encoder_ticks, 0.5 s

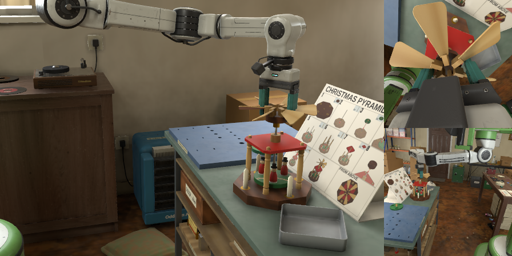R joints -34 80 83 68 -78 -92 -87, 915 -26 240, 0 0 -100, 81 -58 0, 73. Torso joints 435. Base. Camera 752 -1243 571, -5 95 -30, 100 6 1
1656,2959,2994,2824,1158,996,1054,73,435,0,0,2048

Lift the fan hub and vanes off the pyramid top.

1656,2977,2984,2829,1145,979,1052,71,436,0,0,2048
